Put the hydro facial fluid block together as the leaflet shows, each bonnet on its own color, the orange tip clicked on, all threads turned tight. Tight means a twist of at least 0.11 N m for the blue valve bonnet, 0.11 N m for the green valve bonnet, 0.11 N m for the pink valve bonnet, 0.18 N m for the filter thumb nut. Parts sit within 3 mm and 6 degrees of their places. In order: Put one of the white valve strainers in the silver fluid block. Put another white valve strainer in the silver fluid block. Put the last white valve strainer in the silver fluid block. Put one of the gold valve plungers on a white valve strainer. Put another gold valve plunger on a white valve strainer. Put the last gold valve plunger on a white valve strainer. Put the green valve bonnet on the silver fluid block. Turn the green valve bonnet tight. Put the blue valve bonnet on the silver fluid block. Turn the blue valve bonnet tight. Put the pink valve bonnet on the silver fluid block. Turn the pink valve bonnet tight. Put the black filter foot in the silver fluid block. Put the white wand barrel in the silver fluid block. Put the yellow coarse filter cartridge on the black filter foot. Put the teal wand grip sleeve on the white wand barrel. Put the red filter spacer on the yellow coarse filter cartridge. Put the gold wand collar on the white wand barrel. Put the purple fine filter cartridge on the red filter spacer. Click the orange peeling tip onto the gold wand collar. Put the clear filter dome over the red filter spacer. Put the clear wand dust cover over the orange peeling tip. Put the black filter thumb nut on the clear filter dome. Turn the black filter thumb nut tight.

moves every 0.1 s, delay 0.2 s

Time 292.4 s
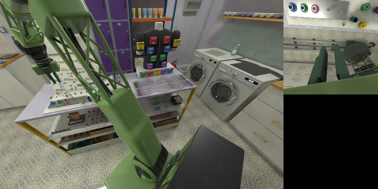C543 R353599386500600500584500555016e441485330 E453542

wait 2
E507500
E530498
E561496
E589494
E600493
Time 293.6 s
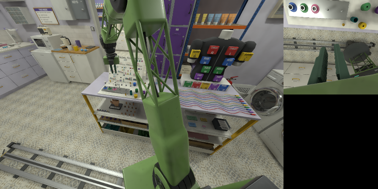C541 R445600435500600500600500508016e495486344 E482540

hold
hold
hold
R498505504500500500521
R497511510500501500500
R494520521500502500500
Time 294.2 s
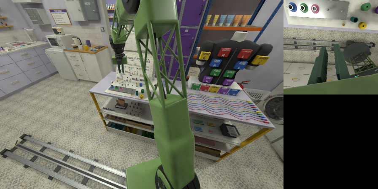C540 R453601437500600500600500504016e500486344 E484540

R491527529500502500500
R489534534500503500500
R489536537500503500500
R489536538500503500500
R489537538500503500500
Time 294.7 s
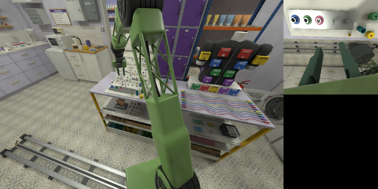C540 R449614452500600500600500500037e494495357 E484540

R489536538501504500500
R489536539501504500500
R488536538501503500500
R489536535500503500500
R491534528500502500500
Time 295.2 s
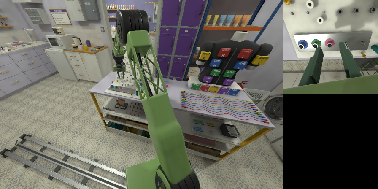C540 R443635473500600499600500493037e486513379 E484540

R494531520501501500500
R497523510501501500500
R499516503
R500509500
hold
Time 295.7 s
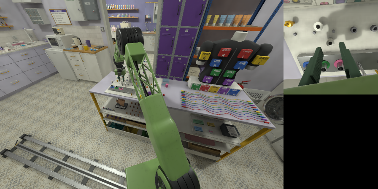C540 R440651484501600499599499490037e480529393 E484540

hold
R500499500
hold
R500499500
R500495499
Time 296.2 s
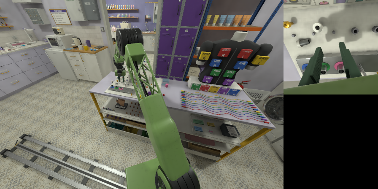C540 R439653484501600500599499490037e480530394 E484540

R500489498500500500540
R499479493500500500540
R498471487500500500540
R498472485500500501534
R499480487
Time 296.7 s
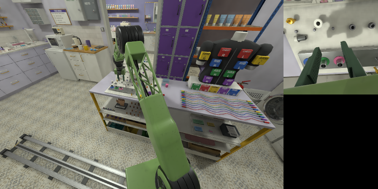C540 R439646482501600500599499490052e481526391 E484540

R500493492500500500500
R500502496
R500506500
R500503500
hold
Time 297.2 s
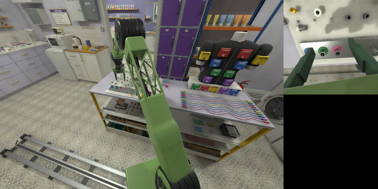C540 R439640477500600500599500490080e482520385 E484540

hold
R499503507500501500460
R498505515500502500460
R497510527500503500460
R496513535500504500467
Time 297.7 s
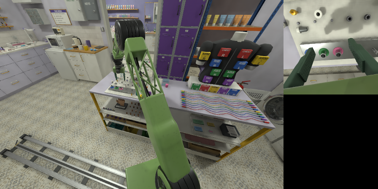C540 R438641479500600500599500489076e482521386 E484540

R496518536500505500500
R496519530500504500500
R497517517501502500500
R499515507501501500500
R500508501
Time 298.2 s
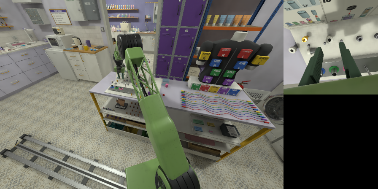C540 R437649496500600499598500482037e479536399 E484540

hold
hold
hold
R500507500
R500514500
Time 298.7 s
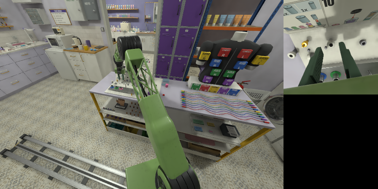C540 R436652497500600500598500481037e478539401 E484540

R500517500
R500515500
R500509500
hold
hold
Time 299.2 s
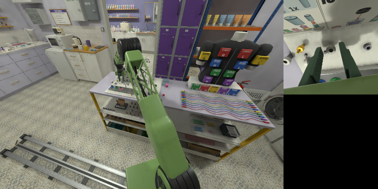C540 R436659497500600500598500481037e478541402 E484540

R500500500500500500480
hold
hold
hold
hold
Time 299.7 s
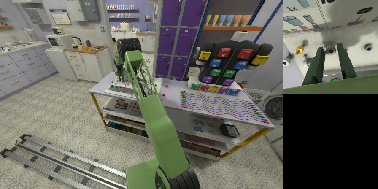C540 R436659497500600500598500481023e478542403 E484540

hold
R500496500
R500490500
R498483494
R496477486500501500500
R492476474500502500500
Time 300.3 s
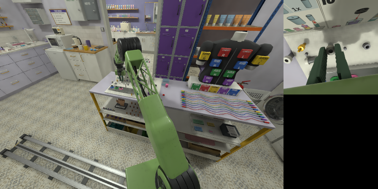C540 R436656496500600500598500481019e478541402 E484540

R488479461500503500500
R485483454500504500500
R485484454500504500500
R487490460499503500500
R491498469499503500500
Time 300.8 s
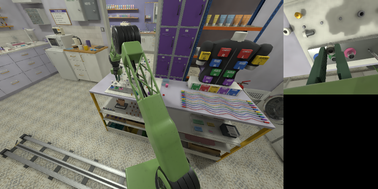C540 R430645478500600501597500476019e476526389 E484540

R494506481
R497512491
R499511498
R500506500
hold
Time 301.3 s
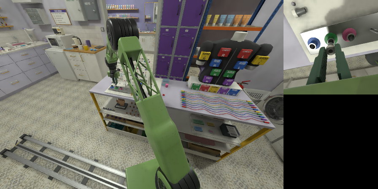C540 R427647466500600500596500473019e474519381 E484540

hold
R500503500
R500505499
R500505499
R500503499
R500502500
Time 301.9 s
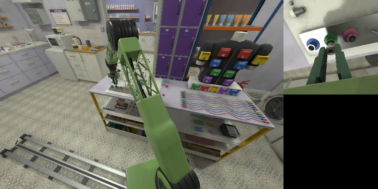C540 R427649466500600500596500473019e474520381 E484540

R500501501
R500501501
R500501501
hold
R499501500
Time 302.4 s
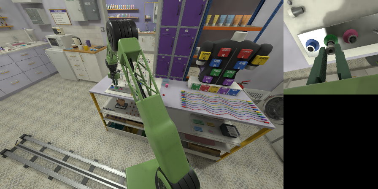C540 R427650466500600500596500473019e473521382 E484540

hold
R500502499
hold
hold
hold
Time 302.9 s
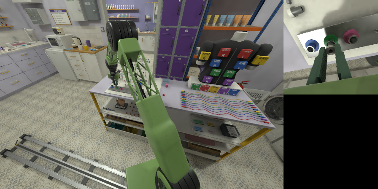C540 R426651465500600500596500473019e473521382 E484540

R500505501
R500510500
R500511500
R500508500500500500510
R500505500
hold
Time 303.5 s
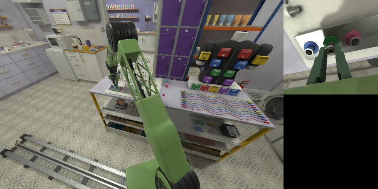C540 R426654466500600500596500473019e473523383 E484540

hold
R500499500
R500494500
R500488501
R498481504
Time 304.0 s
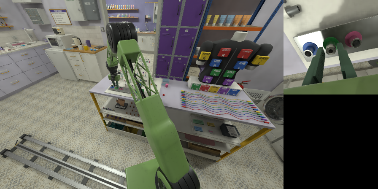C540 R426655465500600500596500473029e472523384 E484540

R494479510500500500508
R488485521
R481495532
R476502539
R474503543
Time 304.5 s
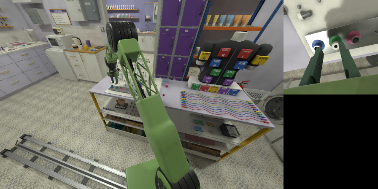C540 R424646471500600500596500473037e472523384 E484540

R474503544
R475504542
R480509534
R486515524
R492516513
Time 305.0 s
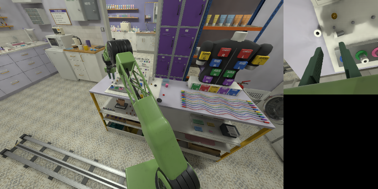C540 R410647493500600499596500473037e464545398 E484540

R497514505
R500508501
R500503500
hold
hold
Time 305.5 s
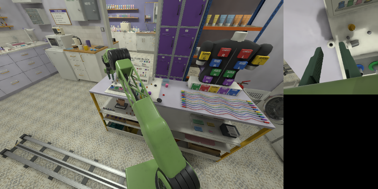C540 R406654500500600500596500473037e460556404 E484540

R500507500
R500514499
R500517500
R500514500
R500509500
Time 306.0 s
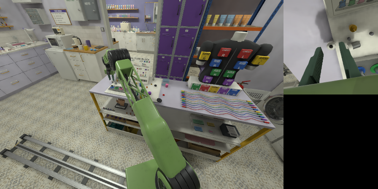C540 R406657500500600500596500473037e460557404 E484540

hold
hold
R500500500500500500480
hold
hold
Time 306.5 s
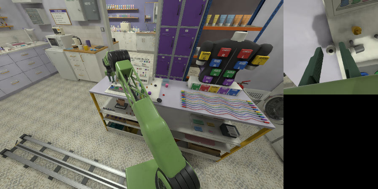C540 R406661500500600500596500473037e460558405 E484540

hold
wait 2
R500496500
R500490500
R501482495
R503476486
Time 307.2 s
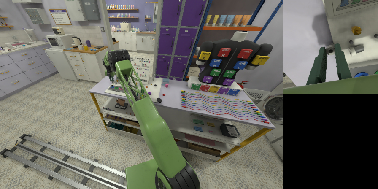C540 R406661500500600500596500473019e460558405 E484540

R507474474
R510477462
R511479455
R511480454
R510487460
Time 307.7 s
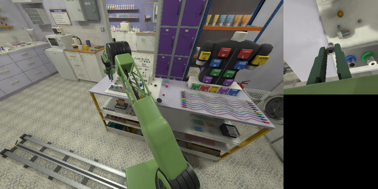C540 R409649489500600500596500473019e463542396 E484540

R508497470
R505506482
R502512491
R500510497
hold
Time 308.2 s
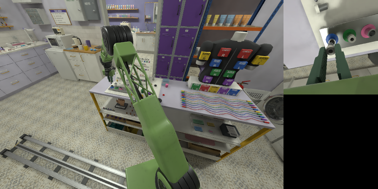C540 R414645470500600500596500473019e467526383 E484540

R500501500
R500500500
hold
hold
R500503500
R500505500
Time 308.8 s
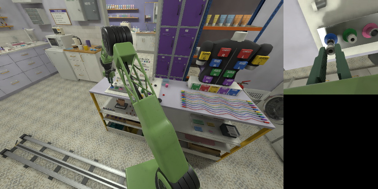C540 R414647469500600500596500473019e466526384 E484540

R500505500
R500503499
R500502500
R501502500
R501501501
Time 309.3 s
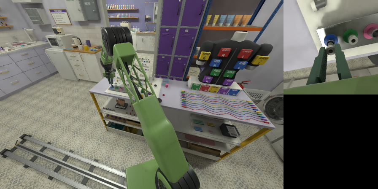C540 R414649469500600500596500473019e466527384 E484540

R500501501
R499501500
hold
R499501499
R500502500
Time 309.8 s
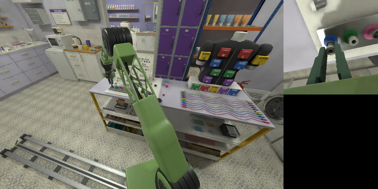C540 R414650469500600500596500473019e466527384 E484540

hold
hold
hold
R500506500
R500511500
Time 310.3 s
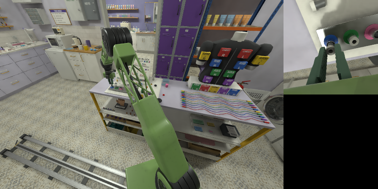C540 R414650469500600500596500473019e466528385 E484540

R500511500
R500508500500500500510
R500504500
R500502500
hold
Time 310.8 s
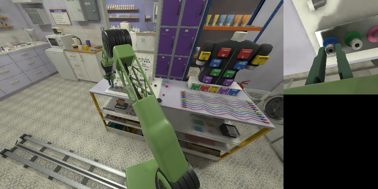C540 R414655469500600500596500473027e465530386 E484540

R500499500
R500494500
R500487500
R501483503500499500500
R502483506500496500497
R503489507500489500500
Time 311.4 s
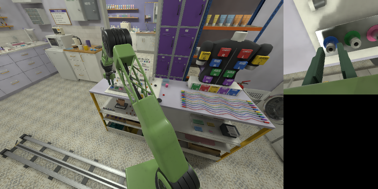C540 R414652469500600500596500473029e465528385 E484540

R503495507501480500500
R503499511501472500500
R504500514501466500500
R505502516501463500500
R506503516501463500500
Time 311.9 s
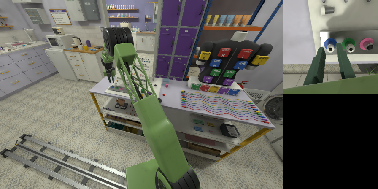C540 R415647474500600501600500502026e467528386 E484540

R506503517501463501500
R505502517501463501500
R505502516502463501500
R504503514501464501500
R504502511501467500500
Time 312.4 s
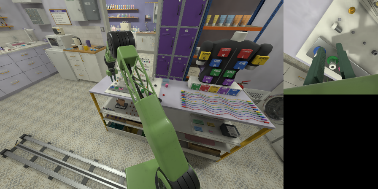C540 R418648483498600502574501567026e469532391 E484540

R502504509501471500500
R502506508501480501500
R503511508500489501500
R502513506
R501513503
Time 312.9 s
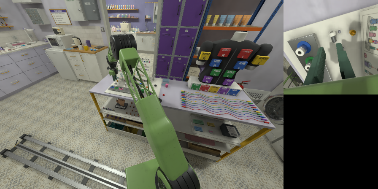C540 R420650489495600501526500596026e471536395 E484540

R501507501
hold
R500500500
hold
hold
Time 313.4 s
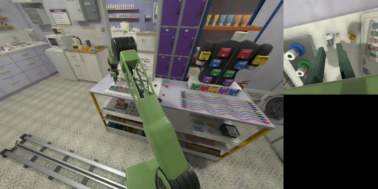C540 R421655491495600501523500597026e471539398 E484540

hold
R500504500
R499509500500501500500
R499514500
R500517500
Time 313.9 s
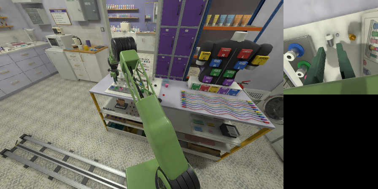C540 R420656491495600501523500597026e471540398 E484540

R500516501
R500511501
R500505500
hold
hold
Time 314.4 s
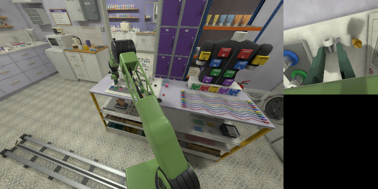C540 R420664491495600501524500597026e469543400 E484540

R500499500500500500485
hold
R500500500
hold
R500499500
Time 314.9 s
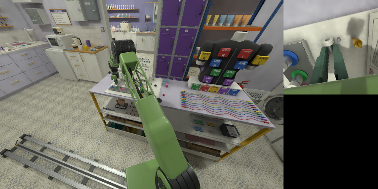C540 R420664491495600501524500597013e469543400 E484540

R500495500
R500490500
R503486498500501500500
R507487495500502500500
R512494491500502500500
R515502489500503500500
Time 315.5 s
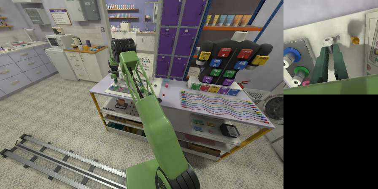C540 R421660490495600501524500597013e470541399 E484540

R511506492
R505508496
R501508499
hold
hold
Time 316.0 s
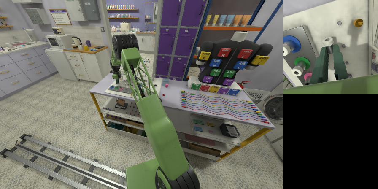C540 R426660486495600502528500596013e473536397 E484540

hold
R500503500500501500500
R500506500
R500506500
R500504500
